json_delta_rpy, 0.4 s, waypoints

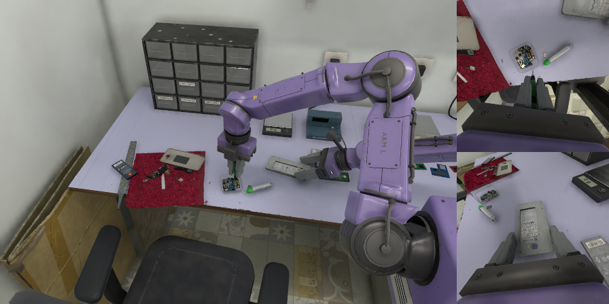R 487 331 20, 18 81 -56, 98 -22 0, 68. L 357 530 103, -1 0 -100, -31 -95 0, 13. Camera -282 448 756, 73 12 -67, 16 -99 0

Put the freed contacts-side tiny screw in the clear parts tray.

{"right": {"position": {"x": 0.1, "y": 0.1, "z": -0.4}, "rotation": {"roll": 0.0, "pitch": -0.1, "yaw": 0.0}, "grip": 0.63}, "left": {"position": {"x": -5.1, "y": -1.3, "z": 6.8}, "rotation": {"roll": 0.0, "pitch": 0.1, "yaw": 0.0}, "grip": 0.00}}
